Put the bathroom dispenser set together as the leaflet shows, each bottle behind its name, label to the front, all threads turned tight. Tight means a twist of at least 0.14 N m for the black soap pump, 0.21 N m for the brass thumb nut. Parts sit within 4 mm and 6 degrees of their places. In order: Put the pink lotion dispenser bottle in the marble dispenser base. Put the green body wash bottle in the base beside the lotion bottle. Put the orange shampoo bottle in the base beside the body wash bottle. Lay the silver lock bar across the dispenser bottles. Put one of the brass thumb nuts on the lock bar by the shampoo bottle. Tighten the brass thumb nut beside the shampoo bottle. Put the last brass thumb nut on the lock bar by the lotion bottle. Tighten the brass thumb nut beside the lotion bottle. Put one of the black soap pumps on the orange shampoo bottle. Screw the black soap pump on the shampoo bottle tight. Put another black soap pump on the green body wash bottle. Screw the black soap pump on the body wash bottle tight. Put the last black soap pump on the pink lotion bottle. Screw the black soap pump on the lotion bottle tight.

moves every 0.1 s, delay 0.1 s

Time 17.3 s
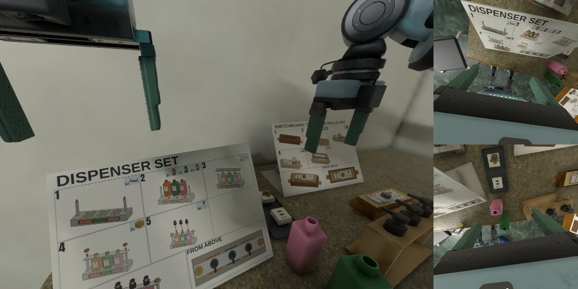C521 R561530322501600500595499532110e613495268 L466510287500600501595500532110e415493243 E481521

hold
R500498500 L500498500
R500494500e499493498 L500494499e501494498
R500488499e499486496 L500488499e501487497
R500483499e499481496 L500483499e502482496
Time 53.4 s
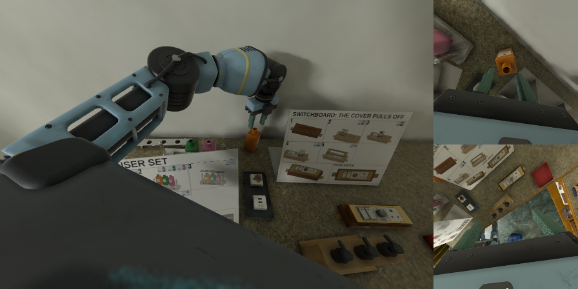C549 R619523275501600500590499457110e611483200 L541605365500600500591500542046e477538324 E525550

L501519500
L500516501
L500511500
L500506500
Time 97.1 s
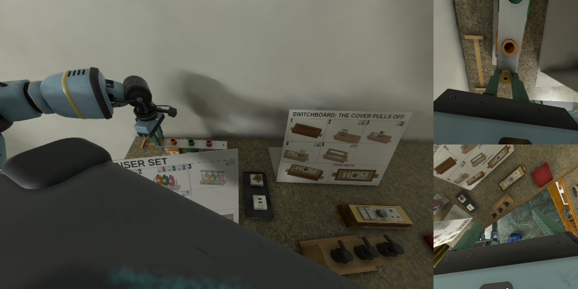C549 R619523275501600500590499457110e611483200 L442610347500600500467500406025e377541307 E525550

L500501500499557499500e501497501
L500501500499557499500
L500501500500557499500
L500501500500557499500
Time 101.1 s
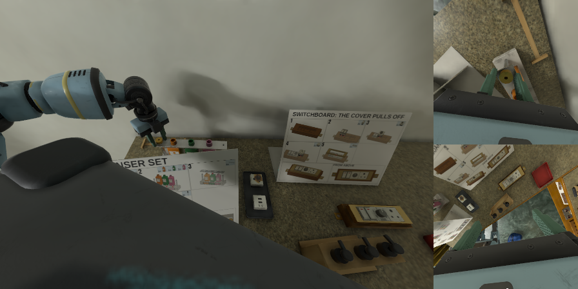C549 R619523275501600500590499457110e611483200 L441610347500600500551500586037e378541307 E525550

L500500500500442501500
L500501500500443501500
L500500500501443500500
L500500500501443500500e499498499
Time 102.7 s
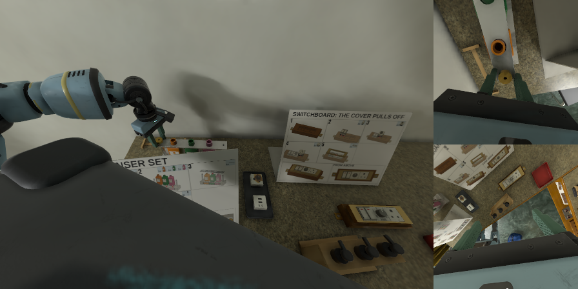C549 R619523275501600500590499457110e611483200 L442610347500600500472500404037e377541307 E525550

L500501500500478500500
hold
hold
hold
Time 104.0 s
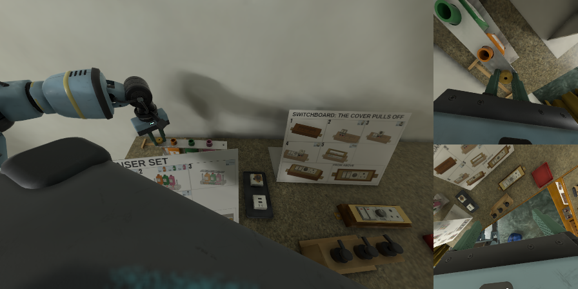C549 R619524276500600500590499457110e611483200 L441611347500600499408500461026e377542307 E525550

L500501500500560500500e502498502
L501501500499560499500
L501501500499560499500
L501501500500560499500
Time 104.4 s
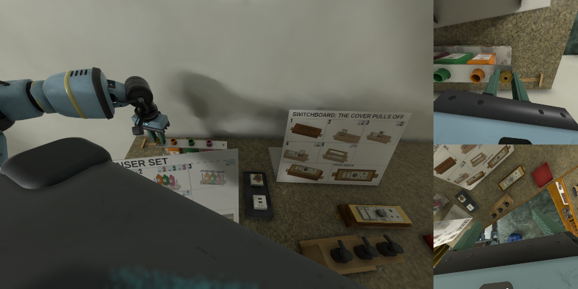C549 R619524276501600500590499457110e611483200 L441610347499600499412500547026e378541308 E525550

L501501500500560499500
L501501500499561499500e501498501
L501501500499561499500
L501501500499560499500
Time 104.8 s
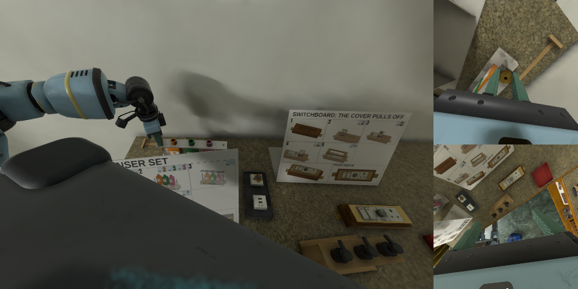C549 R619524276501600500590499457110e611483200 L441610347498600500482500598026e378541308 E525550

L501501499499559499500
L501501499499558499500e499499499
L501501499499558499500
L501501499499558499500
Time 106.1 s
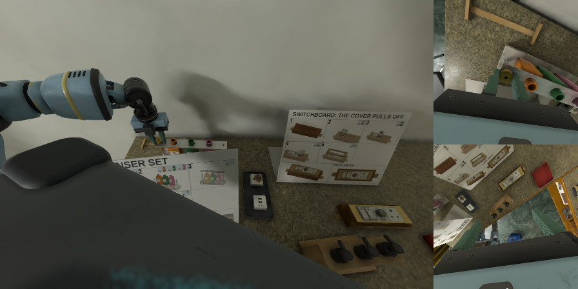C549 R619524276501600500590499457110e611483200 L441611347500600502599500512027e377541307 E525550

hold
hold
hold
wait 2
L500500500500489500500
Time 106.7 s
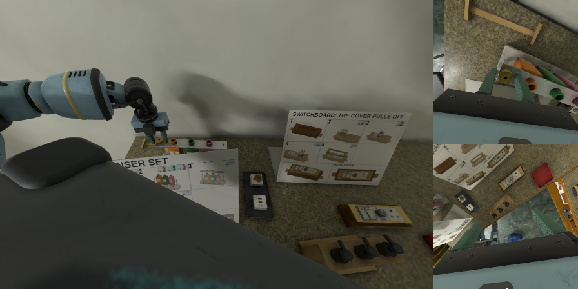C549 R619524276501600500590499457110e611483200 L442611347500600501599500511040e377541307 E525550

L500500500500477500500
L500500501499472500500
L500499501499474499460
L500499500500484500500
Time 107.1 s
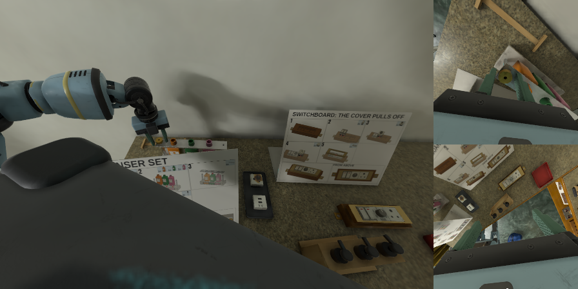C549 R619524276500600500590499457110e611483200 L442610347500600500589500545032e377541307 E525550

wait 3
L500500500
hold
hold
L500500500500511500500
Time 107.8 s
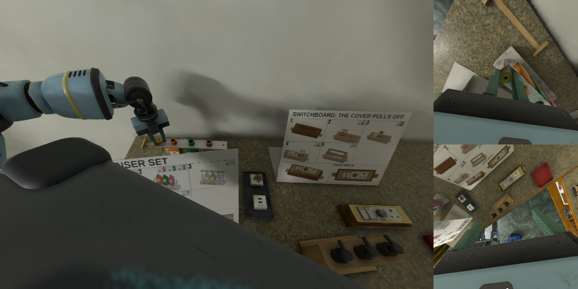C549 R619524276501600500590499457110e611483200 L441610347500600501587500550025e377541307 E525550

L501501500500522500500
L501501499500528500500
L500501499500527500500
L500501500500518500500
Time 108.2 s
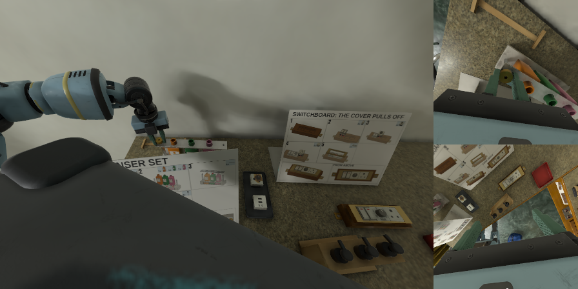C549 R619524276501600500590499457110e611483200 L442610347500600501598500518027e377541307 E525550

hold
hold
L500501500500501500513
hold
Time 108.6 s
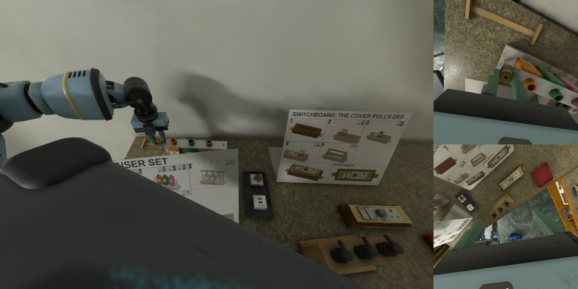C549 R619524276501600500590499457110e611483200 L442611347500600501599500513034e377541307 E525550

L500501500
hold
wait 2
L500494500
L502486499
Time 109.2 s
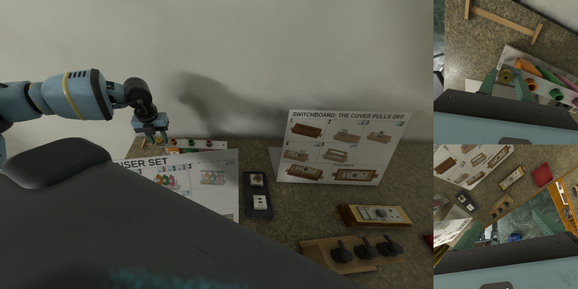C549 R619524276501600500590499457110e611483200 L441611347500600501599500512040e377541307 E525550

L507472497e501491501
L514461494e504487504
L523452489e510485509
L529449485e514481512
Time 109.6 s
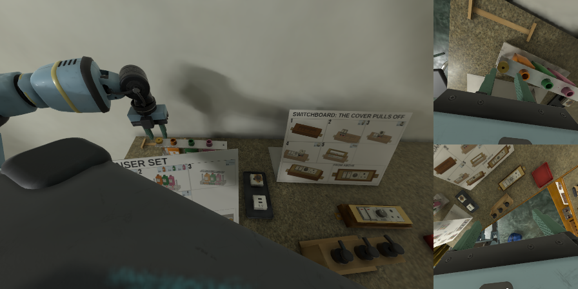C549 R619523275501600500590499457110e611483200 L446597345500600501599500512040e379536308 E525550

L532449484
L530454486
L522467489
L514478493
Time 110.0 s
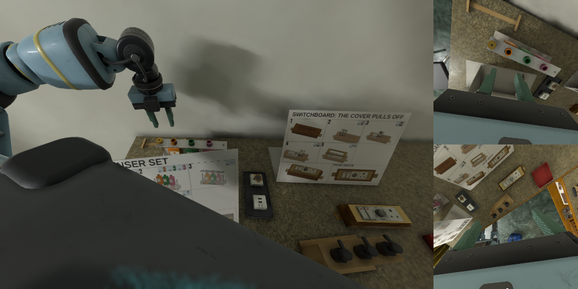C549 R619524276500600500590499457110e611483200 L458577339500600501599500512040e386529314 E525550

L506490497
L502497499
hold
hold
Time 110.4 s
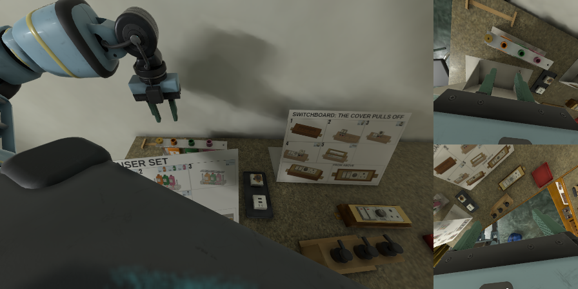C549 R619524276501600500590499457110e611483200 L461573337500600501599500512040e388528315 E525550

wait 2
B497499502
B488498507
B476495515
B463493524
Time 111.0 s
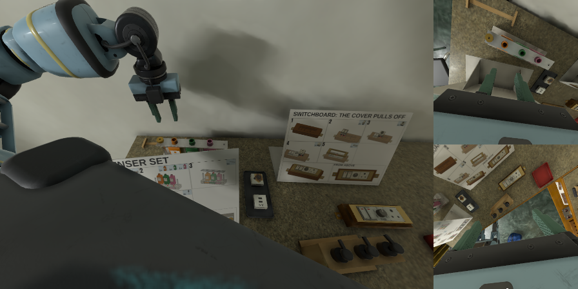C550 R619524276500600499590499457110e610483198 L461573337500600500599500512040e386527311 E525550

B452490531
B445488535
B440487538
B438487540
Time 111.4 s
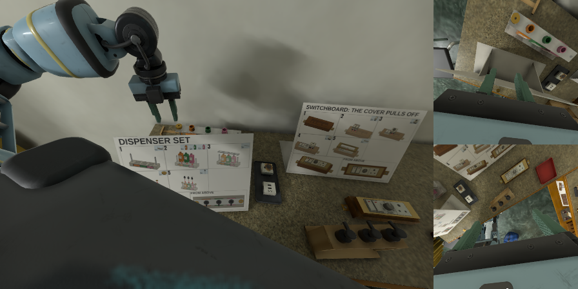C549 R619524276501600499590499457110e611483199 L461573337500600501599500512040e386528310 E525550

B439486540
B442487538
B448489534
B456491529
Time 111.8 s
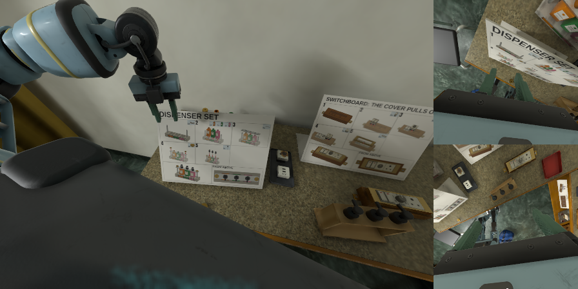C549 R619524276501600500590499457110e611483200 L461573337500600501599500512040e386528312 E525550

B467493522
B480496513
B492498505
hold
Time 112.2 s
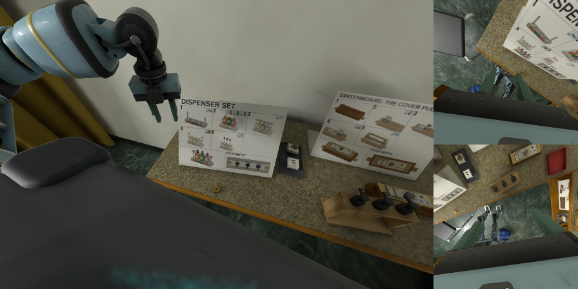C549 R619524276501600500590499457110e611483201 L461573338500600501599500512040e388528316 E525550

hold
hold
hold
hold
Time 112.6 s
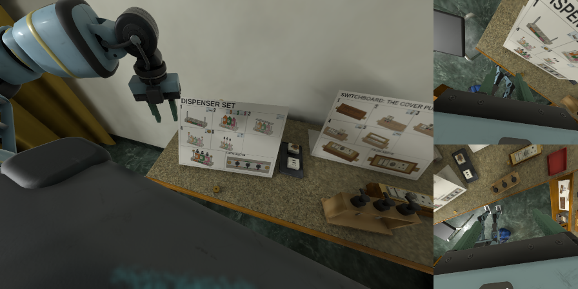C549 R619524276500600500590499457110e611483200 L461573337500600501599500512040e388528315 E525550

hold
hold
L505507497500493500506
L510515492500484500500
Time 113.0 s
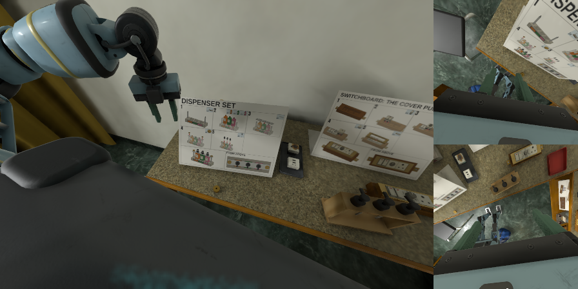C549 R619524276500600500590499457110e611483200 L461573337500600501599500513040e388528315 E525550

L518528487500472500500
L525538483500461500500
L528543480500457500500e524505516
L528543480500456500500e526504516
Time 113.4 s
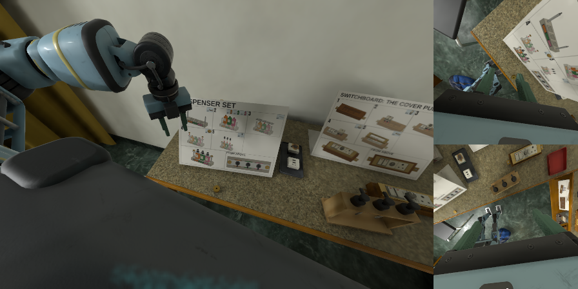C549 R619524276501600500590499457110e611483200 L470586331499600501583500556046e396530321 E525550

L528542480500455500500
L528542480500455500500
L528543480500456499500
L529542480501456499500
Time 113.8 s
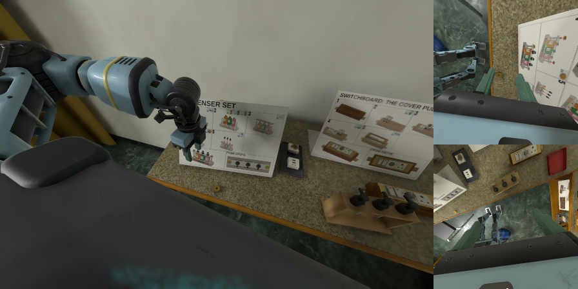C549 R619524276501600500590499457110e611483201 L482605323499600500531500595046e409536328 E525550

L528542480500456500500e537520513
L528543481500456500500
L526543482501458500500
L520535486501468499500
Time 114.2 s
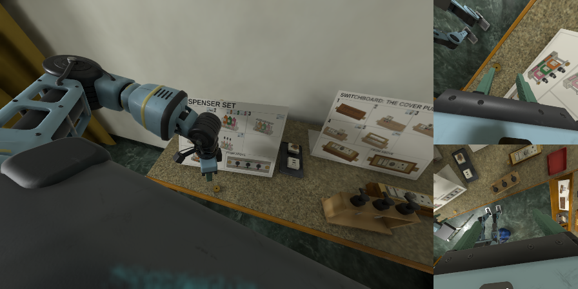C549 R619524276501600500590499457110e611483200 L493621316499600499475500597046e422543332 E525550

L512524492500481499500
L505511497500491499500
L501504499
hold
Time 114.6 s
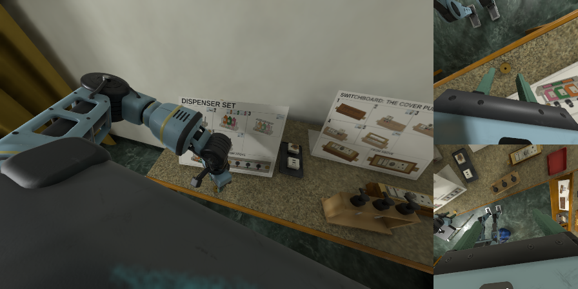C549 R619524276501600500590499457110e611483200 L499632311500600500445500583046e429552333 E525550

L500500500
hold
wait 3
L500503500
L500508500500499501500
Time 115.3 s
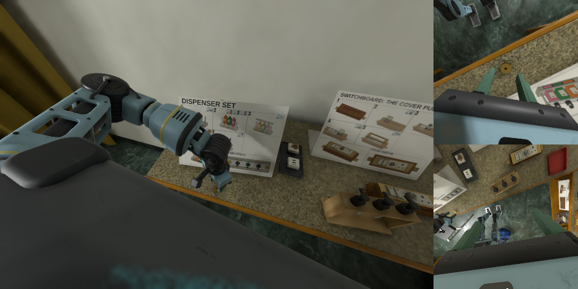C549 R619524276500600500590499457110e611483200 L499633311500600500445500583046e429552333 E525550

L500515500
L500519500e505508500
L499520500
L500516501501500500500
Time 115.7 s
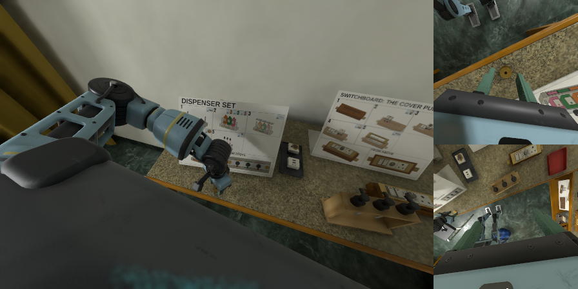C549 R619524276500600499590499457110e611483200 L499640311499600500444500583046e431555332 E525550

L500511500
L500506499
L500502500
hold
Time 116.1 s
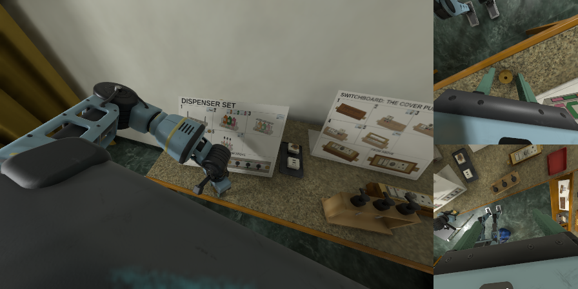C549 R619524276500600500590499457110e611483200 L499643311499600500444499583046e432557332 E525550

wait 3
L500500500500500500460
L500500500500500500460
L500500500500500500461
hold
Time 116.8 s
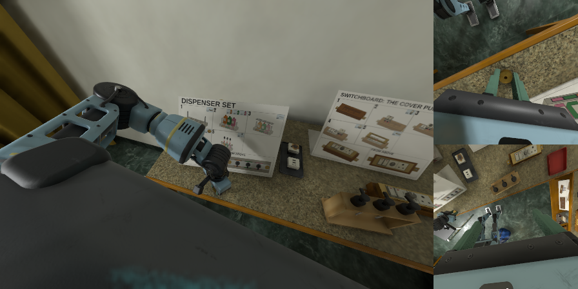C549 R619524276500600500590499457110e611483200 L499643311499600500444499583026e432557332 E525550

hold
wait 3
L500494500
L499487501
L499476505
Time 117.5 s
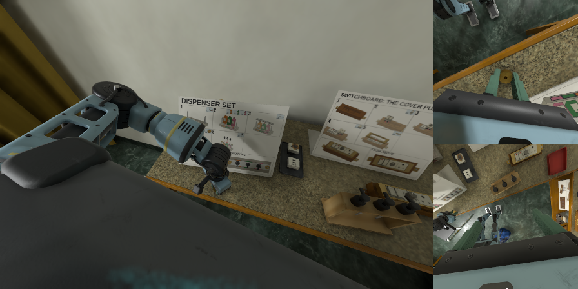C549 R619524276500600500590499457110e611483200 L499640312500600501444499583025e431556332 E525550

L498468509
L496464515e488476501
L495467518e487477500
L496475516e490484499
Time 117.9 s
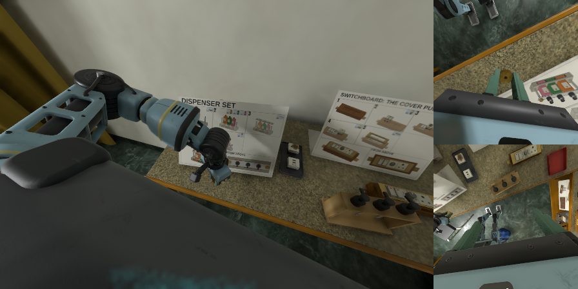C549 R619524276500600500590499457110e611483200 L497626317500600501444499583025e426547333 E525550

L498485511e494491499
hold
L500498502
L500500500
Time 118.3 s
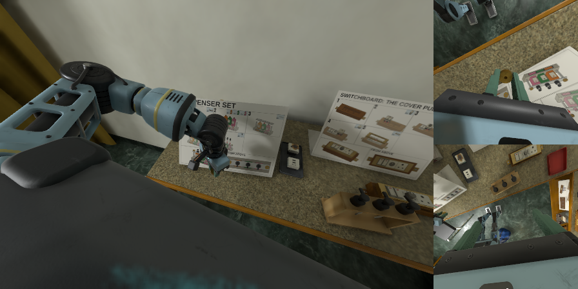C549 R619524276500600500590499457110e611483200 L497623320499600500444499583025e424545332 E525550

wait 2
B502497497
B506492493
B510487487
B513481482
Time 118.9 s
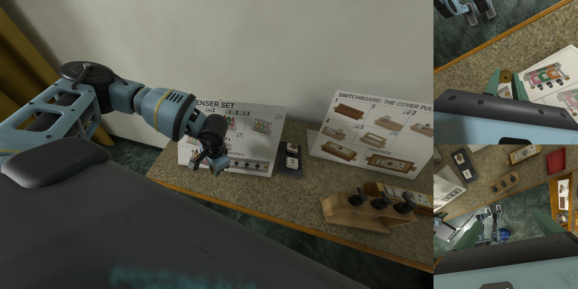C549 R619524276501600500590499457110e613483200 L497623320500600501444499583025e427545333 E525550

B516476478
B519472475
B521469471
B522466468
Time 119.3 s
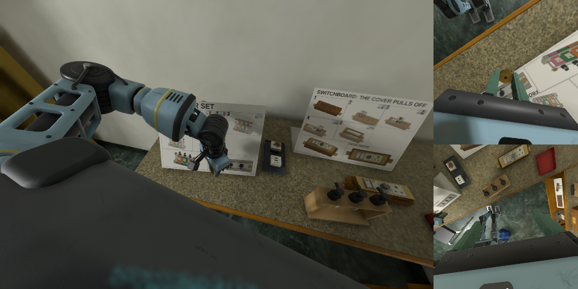C549 R619524276501600500590499457110e613483199 L497623320500600500444499583025e428545334 E525550

B524464466
B525463465
B525463465
B524463466
